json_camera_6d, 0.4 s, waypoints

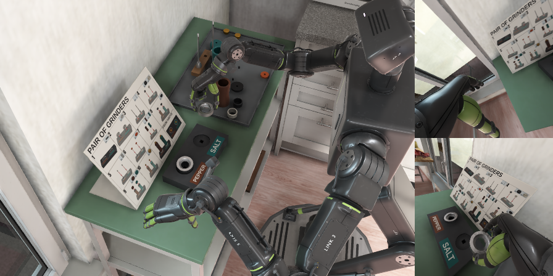R -10 -106 1563, 5 87 50, -99 9 -6, 35, tips 15 11 125, 15 76 125, 6 45 62, -10 43 56, -22 42 51. L -90 213 1183, 0 62 78, 97 19 -15, 96, tips 15 12 123, 21 -106 124, 4 -106 125, -13 -107 122, -28 -104 102. Base. Camera 2085, 0 -62 -78
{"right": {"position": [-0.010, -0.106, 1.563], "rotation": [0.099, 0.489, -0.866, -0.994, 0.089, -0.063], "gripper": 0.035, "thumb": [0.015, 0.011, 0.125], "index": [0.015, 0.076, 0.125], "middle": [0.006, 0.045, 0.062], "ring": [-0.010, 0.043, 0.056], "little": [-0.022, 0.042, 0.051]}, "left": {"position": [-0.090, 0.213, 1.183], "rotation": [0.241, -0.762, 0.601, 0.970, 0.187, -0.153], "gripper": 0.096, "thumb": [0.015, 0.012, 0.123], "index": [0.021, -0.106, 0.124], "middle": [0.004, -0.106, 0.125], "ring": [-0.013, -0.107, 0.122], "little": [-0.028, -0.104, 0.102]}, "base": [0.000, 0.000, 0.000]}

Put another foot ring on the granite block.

{"right": {"position": [-0.025, -0.023, 1.577], "rotation": [0.249, 0.464, -0.850, -0.963, 0.212, -0.167], "gripper": 0.020, "thumb": [0.016, 0.023, 0.124], "index": [0.016, 0.065, 0.124], "middle": [0.006, 0.045, 0.062], "ring": [-0.010, 0.043, 0.056], "little": [-0.021, 0.042, 0.051]}, "left": {"position": [-0.090, 0.214, 1.183], "rotation": [0.241, -0.763, 0.600, 0.970, 0.187, -0.153], "gripper": 0.096, "thumb": [0.015, 0.012, 0.123], "index": [0.021, -0.106, 0.124], "middle": [0.004, -0.106, 0.125], "ring": [-0.013, -0.107, 0.122], "little": [-0.028, -0.104, 0.102]}, "base": [0.000, 0.000, 0.000]}
